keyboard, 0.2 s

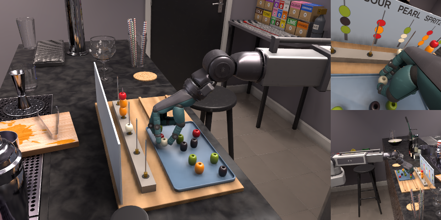R 14 427 645, -7 95 -29, -98 0 22, 15, tips 15 32 122, 23 61 123, 6 63 123, -8 31 76, -18 32 68. Base. Camera 471, 2 47 88, 100 -4 0

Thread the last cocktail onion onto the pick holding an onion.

> a10 r30 w7 x15 ring 0 -1 -3 little 0 0 -3
